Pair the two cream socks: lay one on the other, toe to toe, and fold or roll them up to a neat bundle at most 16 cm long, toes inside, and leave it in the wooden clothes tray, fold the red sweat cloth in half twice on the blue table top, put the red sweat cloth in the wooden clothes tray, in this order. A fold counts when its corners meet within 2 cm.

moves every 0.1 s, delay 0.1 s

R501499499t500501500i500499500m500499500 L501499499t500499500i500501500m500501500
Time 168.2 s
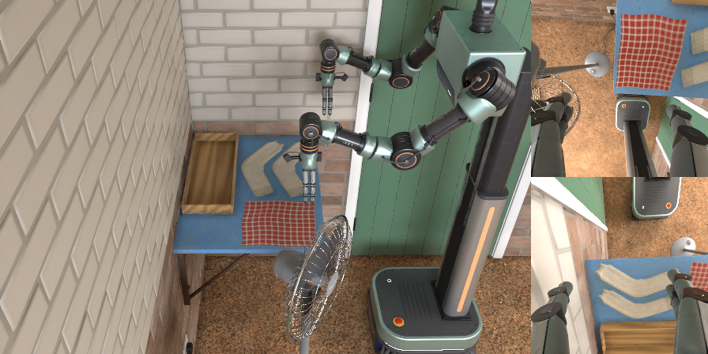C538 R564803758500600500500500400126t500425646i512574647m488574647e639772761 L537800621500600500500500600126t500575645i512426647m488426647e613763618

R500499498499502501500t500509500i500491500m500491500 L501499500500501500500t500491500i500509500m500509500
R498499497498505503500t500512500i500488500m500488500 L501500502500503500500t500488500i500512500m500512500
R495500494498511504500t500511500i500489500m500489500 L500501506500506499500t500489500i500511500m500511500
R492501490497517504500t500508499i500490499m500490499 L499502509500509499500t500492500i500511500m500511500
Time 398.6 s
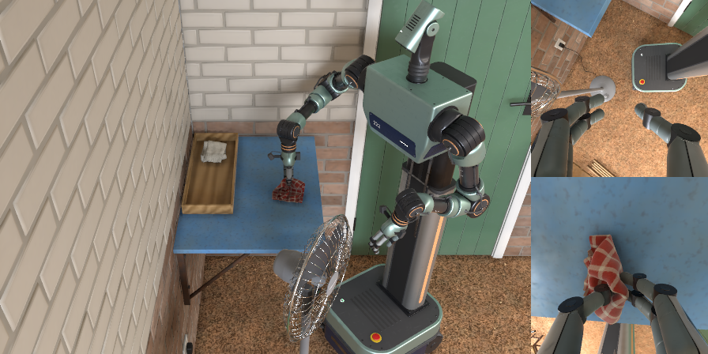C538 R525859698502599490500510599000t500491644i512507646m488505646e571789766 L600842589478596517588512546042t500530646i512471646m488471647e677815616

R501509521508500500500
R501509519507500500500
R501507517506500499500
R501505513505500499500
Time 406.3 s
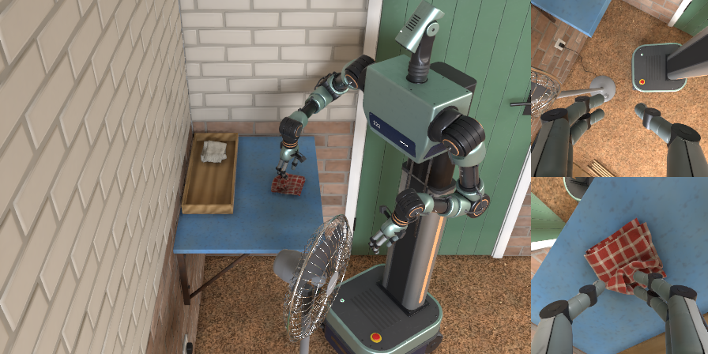C538 R525854708499599513428508431038t500472645i512527646m488527646e571790765 L600842589478596517588512546042t500530646i512471646m488471647e677815616

R501502494497531503500
R500501494496531502500
R500501493496531502500
R501501494497530502500
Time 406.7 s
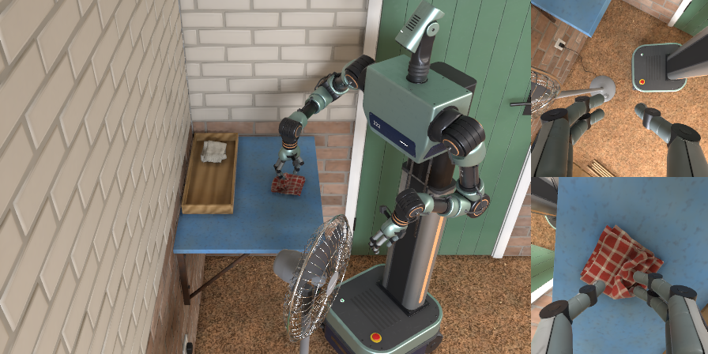C538 R525855705500600508405502470038t500472645i512527646m488527646e571790765 L600842589478596517588512546042t500530646i512471646m488471647e677815616

R501501494496531502500
R501501494496528502500
R501501496497523501500
R501501497498516500500
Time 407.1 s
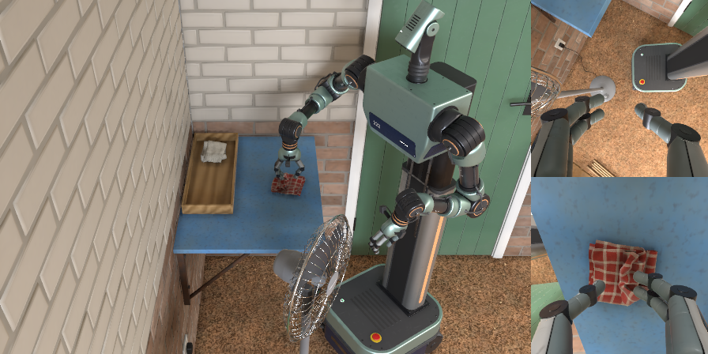C538 R525856703499600503401499512038t500472645i512527646m488527646e571790765 L600842589478596517588512546042t500530646i512471646m488471647e677815616

R501500498499510500500
R500499498500505500500
hold
R501499500
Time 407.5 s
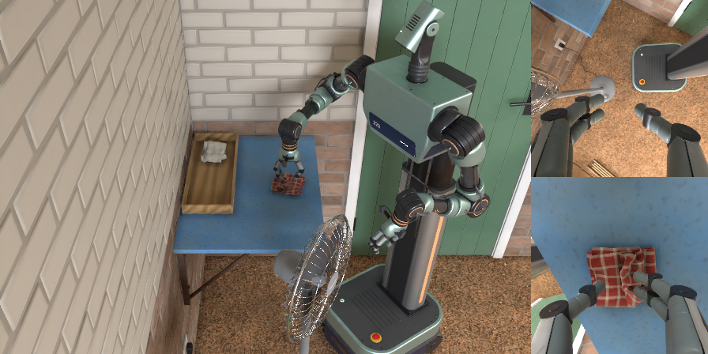C538 R525856702500600502403499525038t500472645i512527646m488527646e571790765 L600842589478596517588512546042t500530646i512471646m488471647e677815616

hold
hold
hold
R503500498500500502500t500508500i500492500m500492500
R504501497500500505500t500511500i500489500m500488500
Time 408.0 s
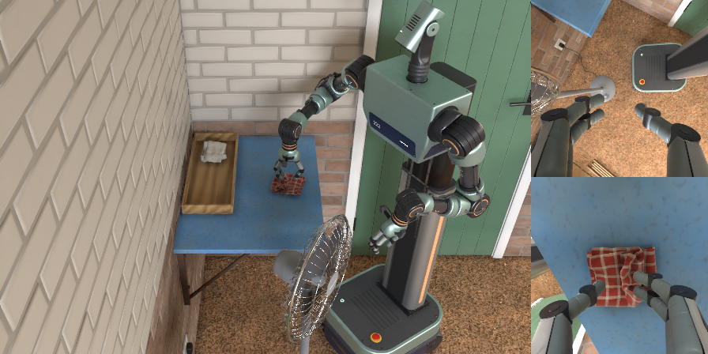C538 R525856702500600502403499525038t500472645i512527646m488527646e571790765 L600842589478596517588512546042t500530646i512471646m488471647e677815616

R507503494501500508500t500508500i500493500m500492500
R509504493502500510500t500503499m500497499
R509505493502500510500t500502500i500498500m500497500
R507506494502500509500t500502500m500498500
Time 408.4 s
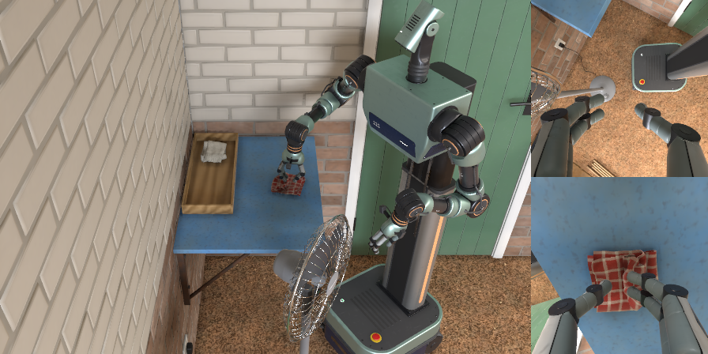C538 R527858700490599503404489525020t500481645i512518646m488518646e581796762 L600842589478596517588512546042t500530646i512471646m488471647e677815616

R505508496501500506500t500506499i500496499m500495499
R503510499t500502500i500498500m500498500
R501511500t500502500i500498500m500498500
R500511500t500499501m500501501
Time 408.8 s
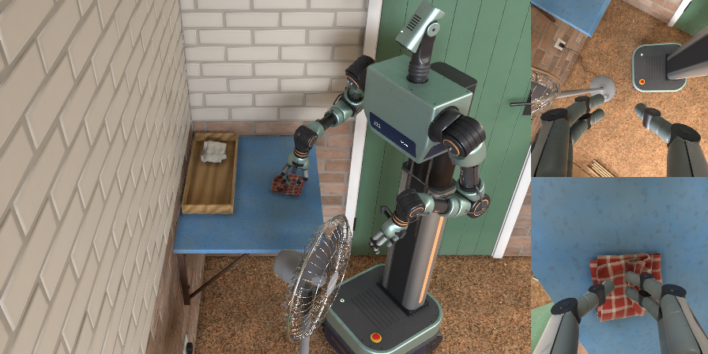C538 R529861699481598505405481525013t500485644i512516646m488514646e592802755 L600842589478596517588512546042t500530646i512471646m488471647e677815616

R500508500t500502500i500499500m500499500
R500506500t500499500m500501500
R501504499t500499500
R501502499
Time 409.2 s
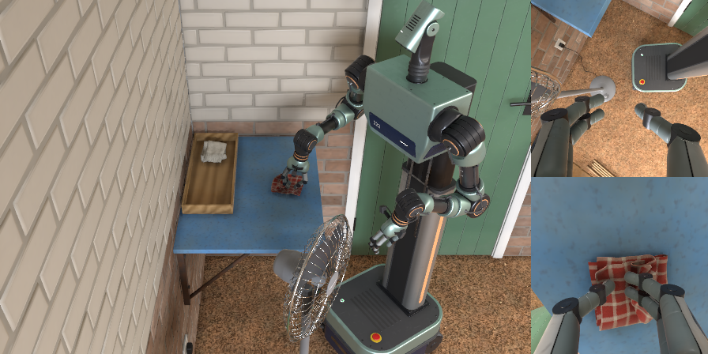C538 R529865699481598505405481525012t500485645i512515646m488514646e594804753 L600842589478596517588512546042t500530646i512471646m488471647e677815616

R500501500
hold
hold
Rt500499501
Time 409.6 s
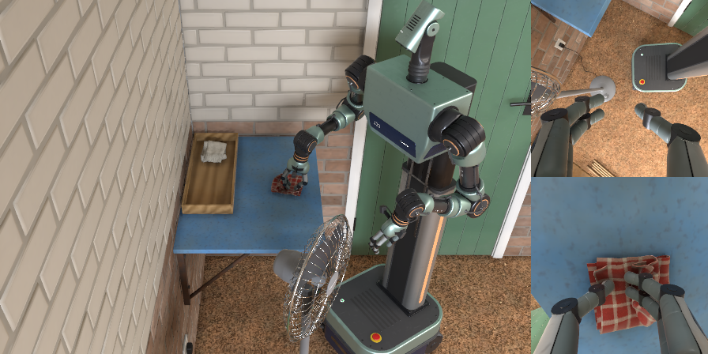C538 R529866699481598505405481525014t500484645i512515646m488515646e595804752 L600842589478596517588512546042t500530646i512471646m488471647e677815616

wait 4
R500500500
hold
hold
R499500501t500495500i500505500m500504500
R498500501t500484500i500513500m500513500
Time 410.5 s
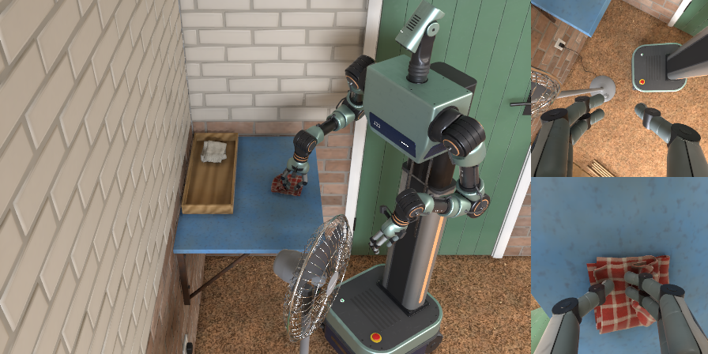C538 R528866699481598505405481525014t500484646i512515646m488515646e595804752 L600842589478596517588512546042t500530646i512471646m488471647e677815616

R497500501500500499500t500473499i500521500m500521500
R497500501499500497500t500463498i500526501m500526501
R497500501499500497500t500457495i500528500m500528500
R498501501500500497500t500462494i500520500
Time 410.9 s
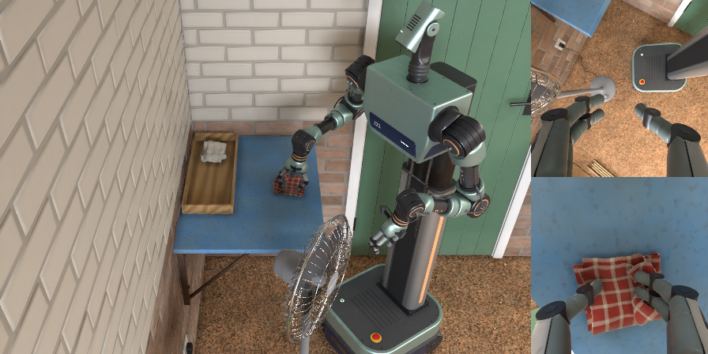C538 R527866699483598504405483525053t500463645i512533647m488533647e592803754 L600842589478596517588512546042t500530646i512471646m488471647e677815616

R498502501500500498500t500473494m500511499
R498501501499500499500t500487497
R498499501499500499500t500498500
R498499501500500498500t500505503
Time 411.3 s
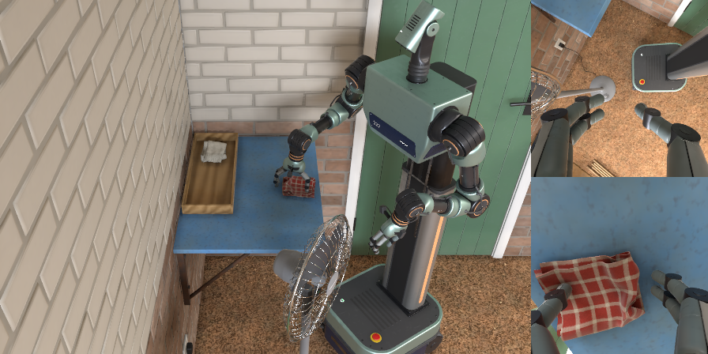C538 R526866699486599503404486525110t500426639i512552647m488552647e588803755 L600842589478596517588512546042t500530646i512471646m488471647e677815616

R497499501t500513505
R497500501500500499500t500517505
R497499500t500516504
R497499500499500499500t500514503
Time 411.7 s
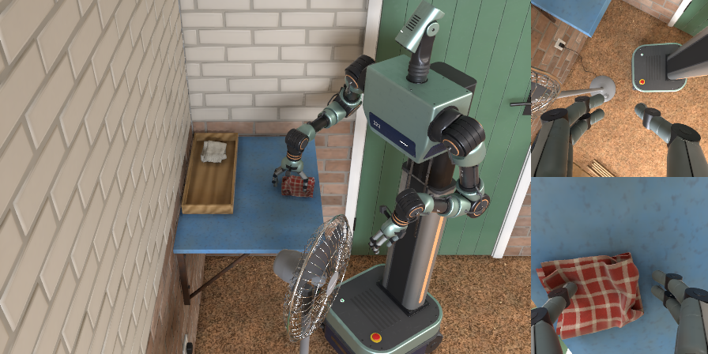C538 R525866700489599503404488525100t500435643i512553647m488553646e586802755 L600842589478596517588512546042t500530646i512471646m488471647e677815616

R497500501t500510502
R497500501500500499500t500507501
R497500501
R498500501
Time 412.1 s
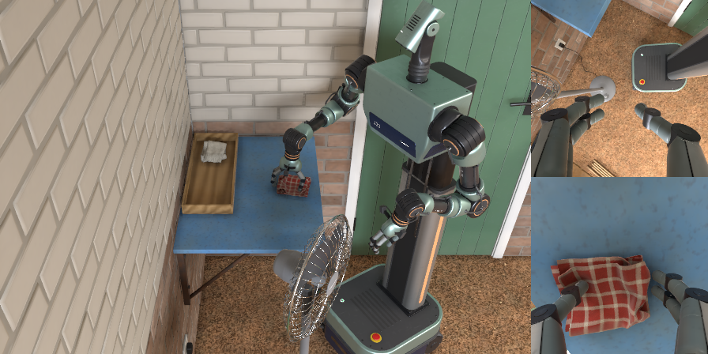C538 R523866700490600502404490525088t500448646i512553647m488553646e583801756 L600842589478596517588512546042t500530646i512471646m488471647e677815616

R498500501500500500500t500501500
R497500501500500499500
R497500501t500499499
R497499501
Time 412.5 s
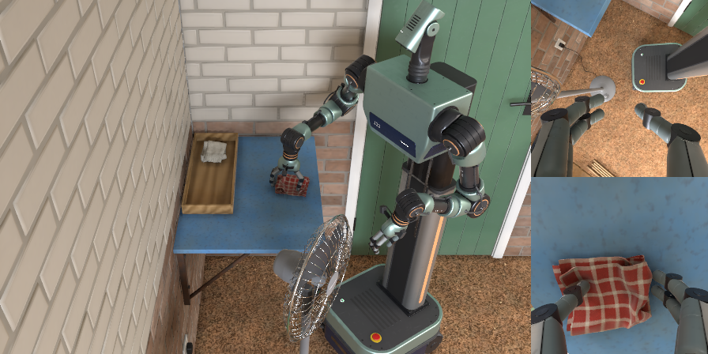C538 R522866700492600502404492525086t500450646i512553647m488553646e582801756 L600842589478596517588512546042t500530646i512471646m488471647e677815616

R498499501500500500500t500498499
R498499501t500498500
R498500500t500498500
R498499500499500499500
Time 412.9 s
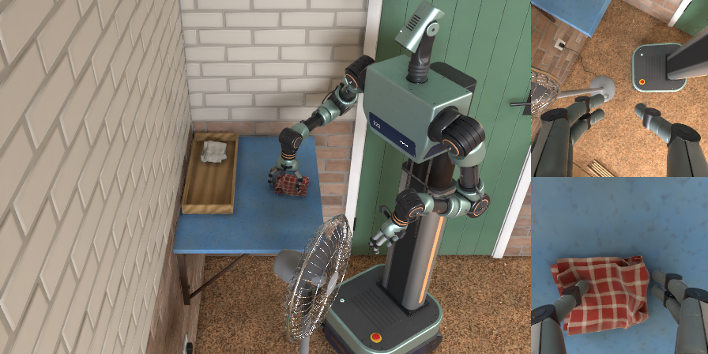C538 R521866701492600502404492525088t500448645i512553647m488553646e580801756 L600842589478596517588512546042t500530646i512471646m488471647e677815616

R498499501t500499500
R497499501
R498499500
R499499500
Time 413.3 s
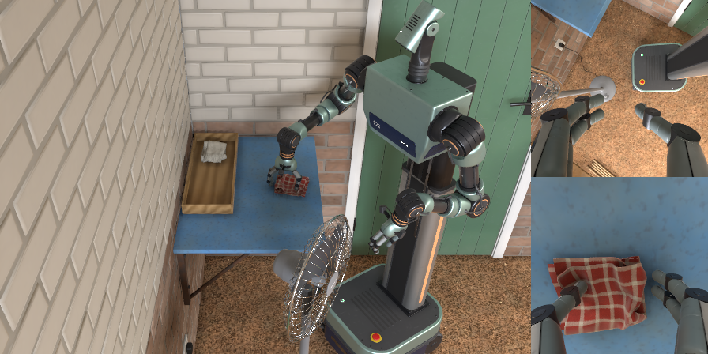C538 R519866701493600501403493525090t500446645i512553647m488553646e579800757 L600842589478596517588512546042t500530646i512471646m488471647e677815616

hold
R500499500
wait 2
R501497500t500505500i500496500m500495500
R501494500i500495500
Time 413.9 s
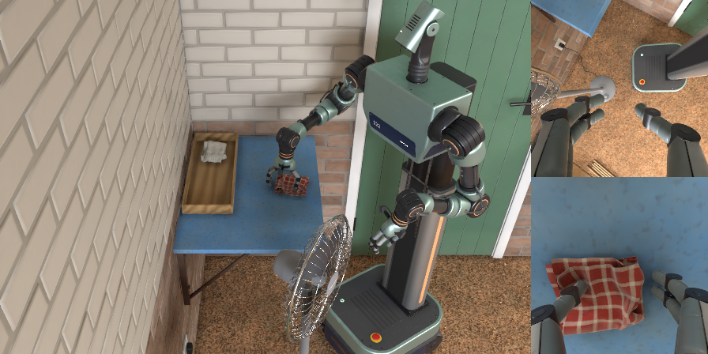C538 R519866701493600501403493525090t500446645i512553647m488553646e578800757 L600842589478596517588512546042t500530646i512471646m488471647e677815616

R501489500t500505500i500495500m500494500
R503485500i500495500m500494500
R508484500500500499500i500495500m500495500
R514486501500500497500t500502500i500495500
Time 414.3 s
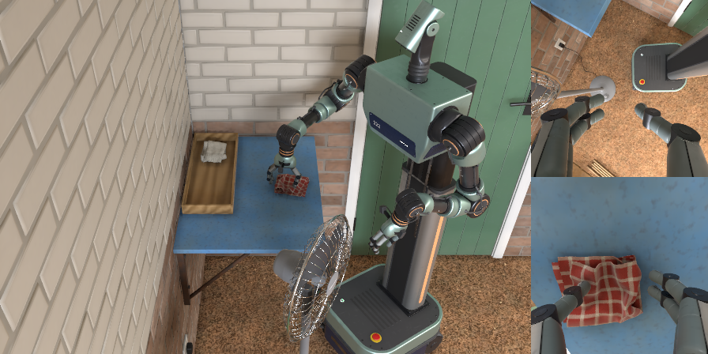C538 R519862701493600501403493525079t500451645i512548647m488547646e576797760 L600842589478596517588512546042t500530646i512471646m488471647e677815616

R519488502501500496500t500503500i500497500
R520491502501500497500t500504500
R518493501500500498500t500500501m500499500
R512495500500500498500t500504500i500496500m500496500
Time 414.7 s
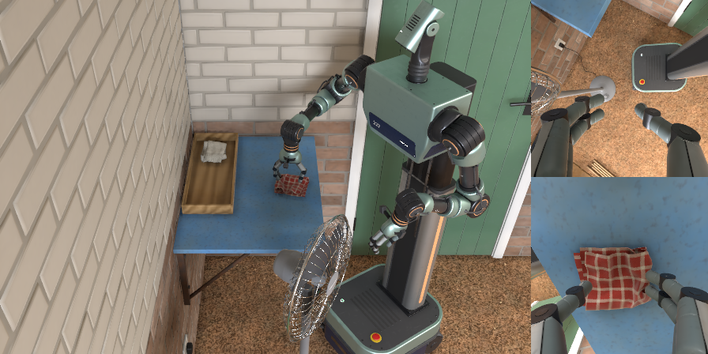C538 R526858702497600502403497525073t500454645i512543647m488544646e574792765 L600842589478596517588512546042t500530646i512471646m488471647e677815616

R505497500t500501500i500499500m500499500
Rt500504500i500498500m500498500
Rt500501500i500501500m500501500
Rt500499500
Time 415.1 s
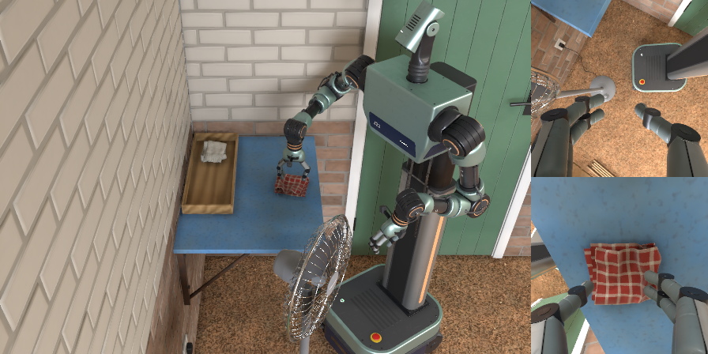C538 R529856702499600502403498525069t500456645i512542647m488542646e574790766 L600842589478596517588512546042t500530646i512471646m488471647e677815616

Rt500499500
Ri500501500
Rt500504500i500496500m500496500
R499500499t500512500i500488500m500488500
R497501497499500499500t500512500
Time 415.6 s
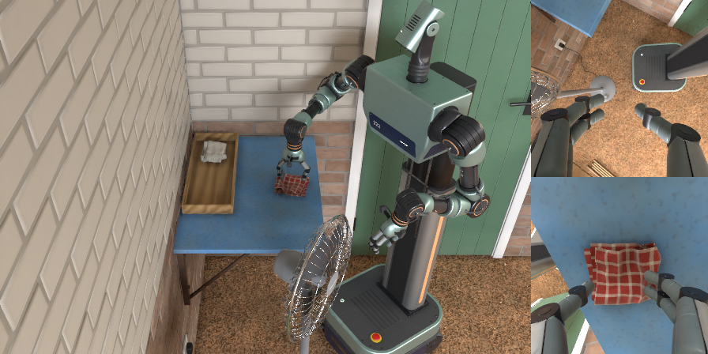C538 R529856702499600502403498525066t500458646i512541647m488541646e574790766 L600842589478596517588512546042t500530646i512471646m488471647e677815616

R495501495499500498500t500502500i500498500m500498500
R492502494499500498500t500506499i500495499m500495499
R490503493499500498500t500502500i500498500m500499500
R491503493498500497500t500507499i500494500m500495500
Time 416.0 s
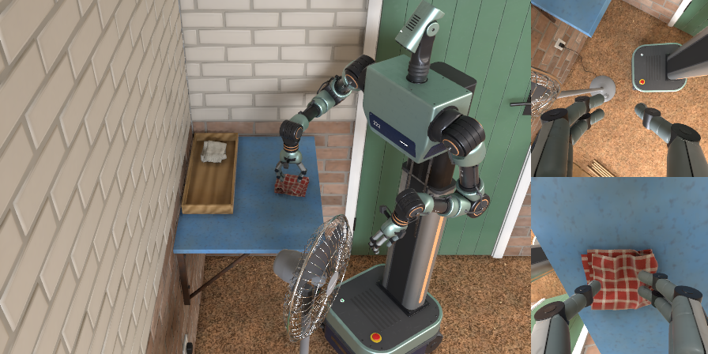C538 R526858700502600501403501525049t500467645i512532646m488532646e574793763 L600842589478596517588512546042t500530646i512471646m488471647e677815616

R492504494t500501500i500499500m500498500
R493505495499500498500t500503500i500498500m500498500
R496507496t500499500i500501500m500500501
R498510497
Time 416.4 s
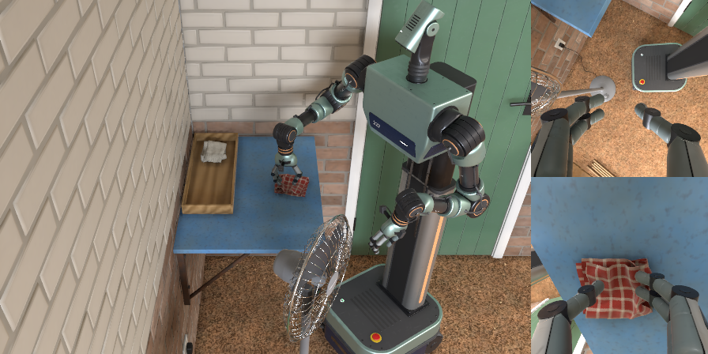C538 R522860698505600499403506525042t500471645i512529646m488530646e573799757 L600842589478596517588512546042t500530646i512471646m488471647e677815616

R500511499
R501510500
R501509500m500500499
R501507500
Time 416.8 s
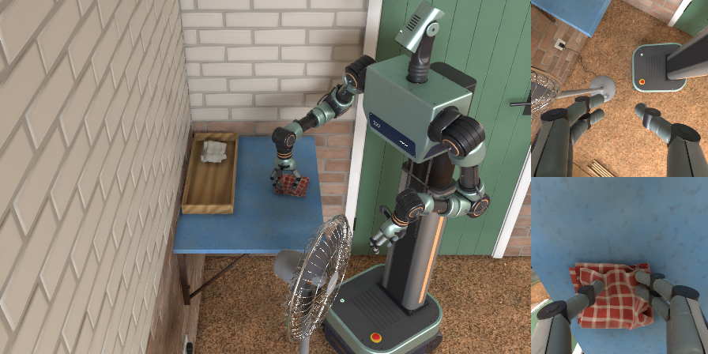C538 R522865697505600499403506525044t500469645i512530646m488530647e576802754 L600842589478596517588512546042t500530646i512471646m488471647e677815616

R500504500
R501502500
R501501500
hold
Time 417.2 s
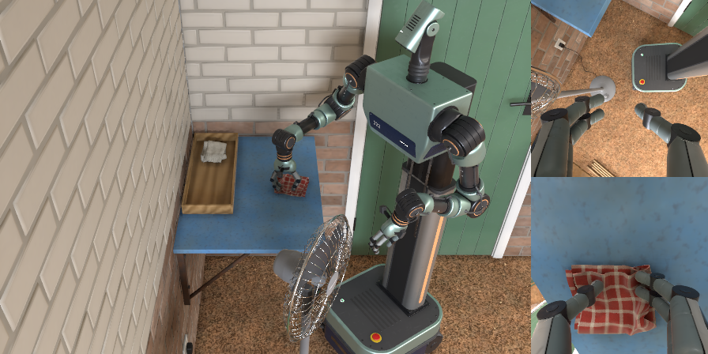C538 R522866697505600499403505525043t500469645i512530646m488529646e577804752 L600842589478596517588512546042t500530646i512471646m488471647e677815616

Rm500501501
hold
Rt500495501i500506501m500506501
R503500499t500490500i500513500m500513500
R505500499i500514500m500515500
R507500499500500501500i500513500m500513500
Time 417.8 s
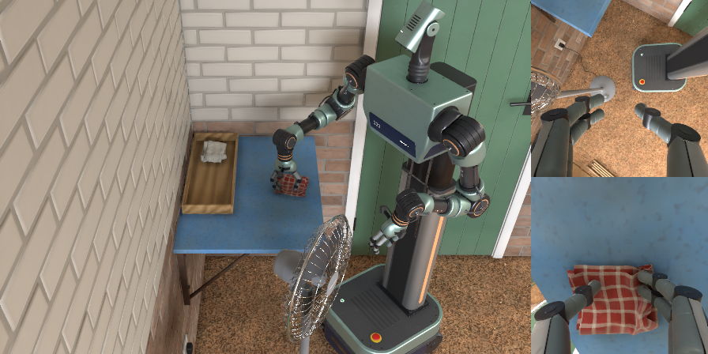C538 R523866697505600498403505525055t500463645i512535646m488536647e577804752 L600842589478596517588512546042t500530646i512471646m488471647e677815616

R506500499t500497500i500510500m500509499
R504500499
Rt500501500i500503500
Rt500505500i500495500m500496500
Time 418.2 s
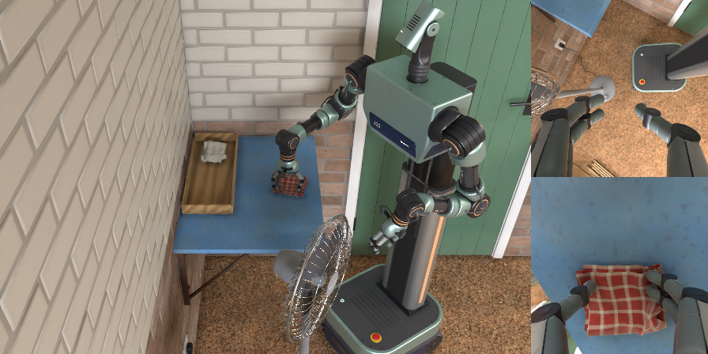C538 R525866696504600499403504525070t500459645i512546646m488546646e579804752 L600842589478596517588512546042t500530646i512471646m488471647e677815616

Rt500509499i500491500m500491500
R500496500t500512499i500488500m500489500
R501492500t500508499m500491500
R501486500t500505500i500493500m500494500
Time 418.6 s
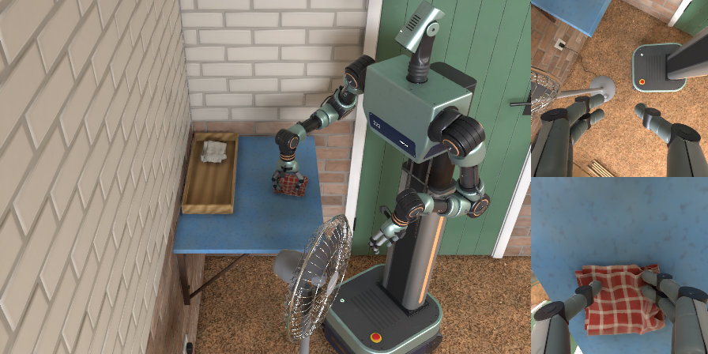C538 R524865696504600498403504525051t500469645i512537646m488537646e579804753 L600842589478596517588512546042t500530646i512471646m488471647e677815616

R501481500i500496500m500495500
R501479500t500488501i500506500m500505500
R501481500m500506501
R501488500
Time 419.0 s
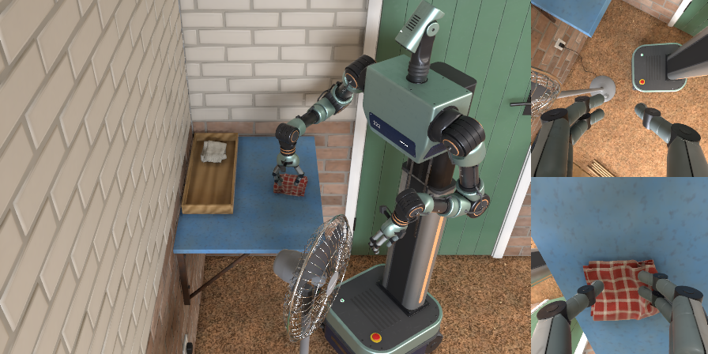C538 R524858697504600499403504525052t500466645i512535646m488535646e575800757 L600842589478596517588512546042t500530646i512471646m488471647e677815616

hold
hold
hold
R501499499500497500500t500504500i500496500m500496499
R501499498500493500500t500512500i500488500m500488499
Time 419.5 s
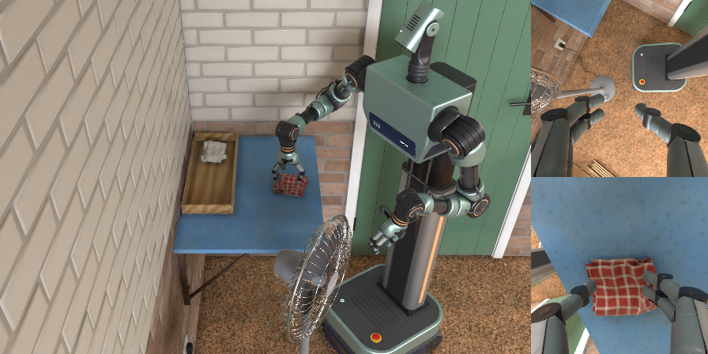C538 R525856697504600499403504525063t500459645i512539646m488539647e573798758 L600842589478596517588512546042t500530646i512471646m488471647e677815616

R503498495499488501500t500512500m500488500
R504498493498482501500t500503500i500498500m500498500
R505499491498476501500t500506499i500495500m500495500
R505499490498472502500t500501500i500499500m500499500
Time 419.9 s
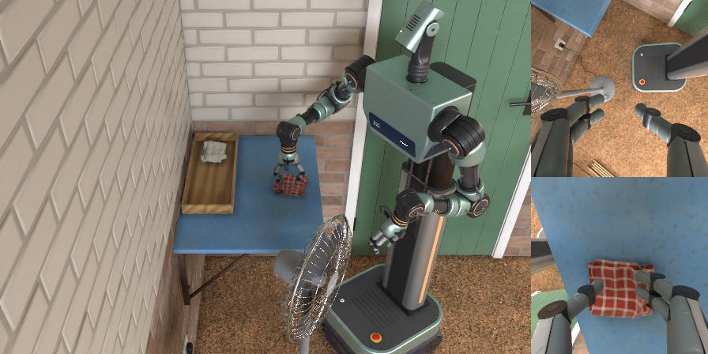C538 R525856695504600498400504508043t500470645i512530646m488529647e574800757 L600842589478596517588512546042t500530646i512471646m488471647e677815616

R506498489498470502500t500506499i500495499m500495499
R506498489498470502500t500501500i500498500m500499500
R506498489499470502500t500503500i500498500m500498500
R506498490499470502500t500499501i500500501m500500501
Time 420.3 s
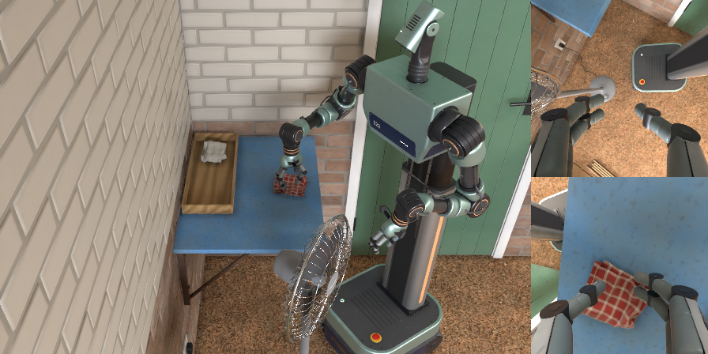C538 R527856690503600496406501465037t500473645i512527646m488527646e578804752 L600842589478596517588512546042t500530646i512471646m488471647e677815616

R506498490498470502500
R505499489498470502500
R505499489499471502500
R506499489499470502500
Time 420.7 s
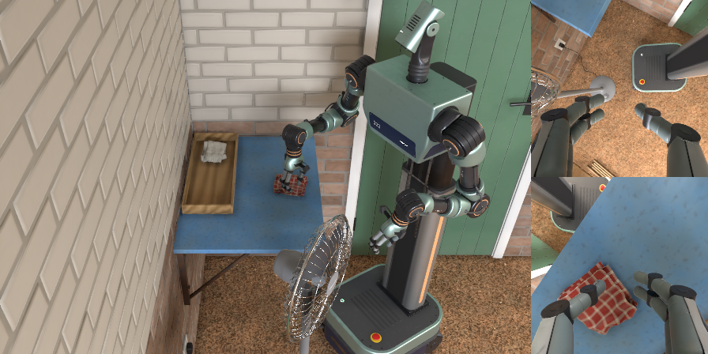C538 R529855686501600495430497429038t500472646i512527647m488527647e583809745 L600842589478596517588512546042t500530646i512471646m488471647e677815616

R506498490499470503500
R506498490499471503500
R506499491499474502500
R504499492499477502500
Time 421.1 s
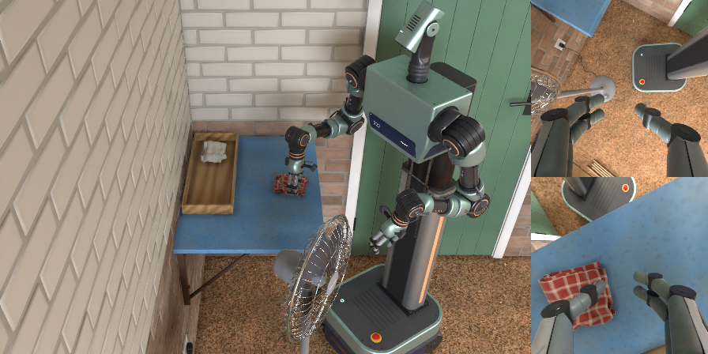C538 R532855681500600494467494406038t500472646i512527647m488527647e588813738 L600842589478596517588512546042t500530646i512471646m488471647e677815616

R503499495499484502500
R502499497500490501500
hold
R501499499500499500500
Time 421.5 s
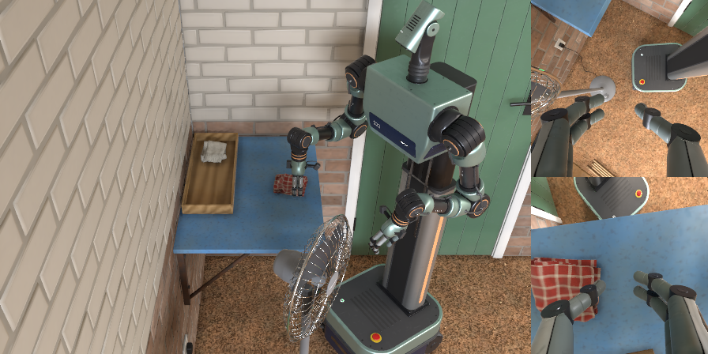C538 R533855679500600493491493401038t500472646i512527647m488527647e591815734 L600842589478596517588512546042t500530646i512471646m488471647e677815616

hold
hold
B500499499
B498491493
B495476482
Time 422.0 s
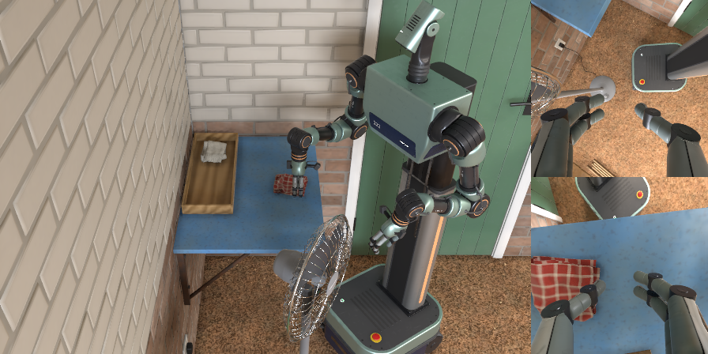C538 R533855679500600493492493401038t500472646i512527647m488527647e591815734 L600842589478596517588512546042t500530646i512471646m488471647e677815616

B491461471
B489453466
B488452465
B491461471
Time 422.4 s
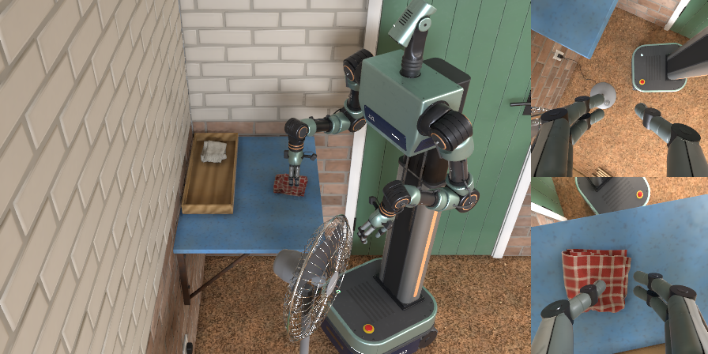C538 R530855699499600493485493401038t500472646i512527647m488527647e592815751 L590842605479596519591512539042t500530646i512471646m488471647e668815627

R502498497 B494477482
hold
hold
hold
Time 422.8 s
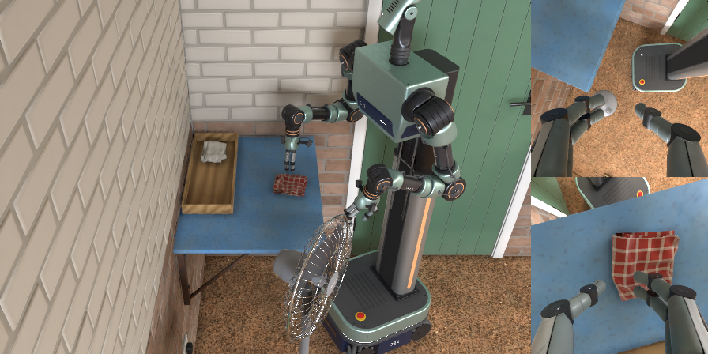C538 R528855719499600492479492403038t500472646i512527647m488527647e594815764 L583841621481596519593512534042t500530646i512471646m488471647e663815635

hold
hold
hold
hold
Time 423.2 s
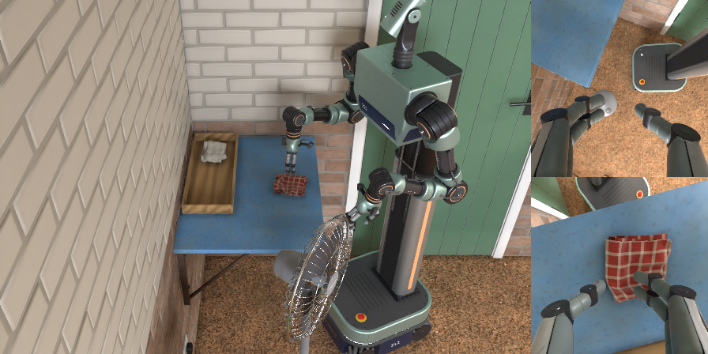C538 R529855716499600493479493402038t500472646i512527647m488527647e593815763 L584842618480596520593512534042t500530646i512471646m488471647e663815635

hold
hold
hold
R500505501
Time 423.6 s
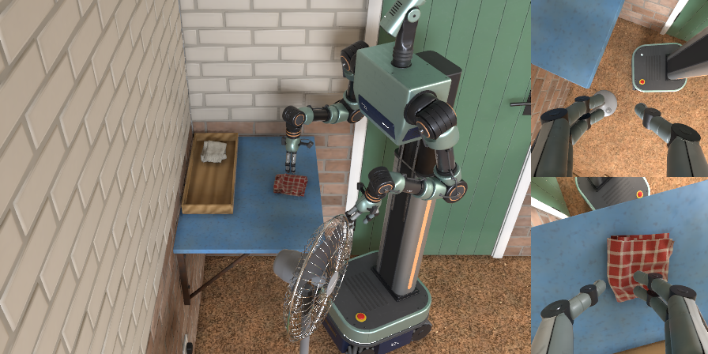C538 R529855716499600493479493402038t500472646i512527647m488527647e593815764 L584842619480596519593512534042t500530646i512471646m488471647e663815636

R500512501
R501520501
R501524501
R501522501
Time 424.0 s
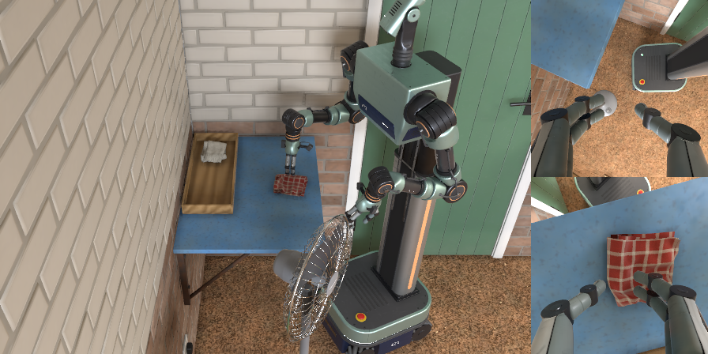C538 R528860717499600493479493402038t500472646i512527647m488527647e595815763 L584842619480596519593512534042t500530646i512471646m488471647e663815635

R501516500
R501510500
R500505500
R500501500500500501500
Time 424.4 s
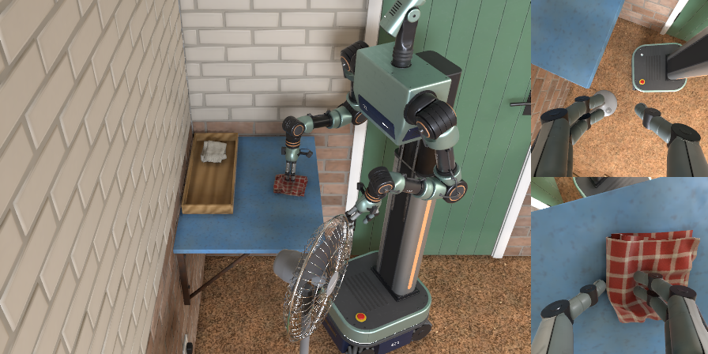C538 R529867717499600493479493402038t500472646i512527647m488527647e598815761 L584842619480596519593512534042t500530646i512471646m488471647e663815635

hold
Rt500499500
hold
Rt500504500i500495500m500495500
R500501499t500505500m500494500
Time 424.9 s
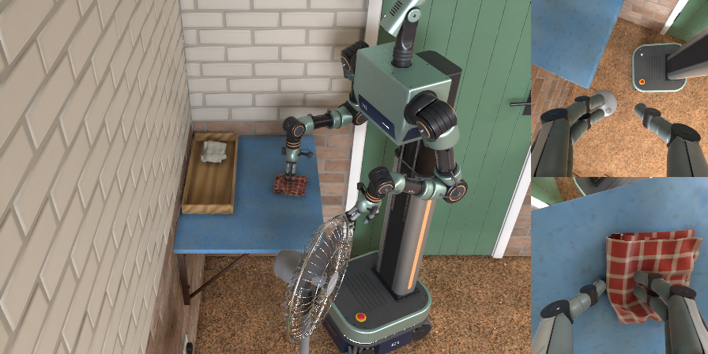C538 R529868717499600493479493402038t500472645i512527647m488527647e598815761 L584842619480596519593512534042t500530646i512471646m488471647e663815635

R500501498i500495500
R499502497t500505500i500494500m500494500
R499502497t500505500i500495500m500494500
R500502497i500495500m500494500
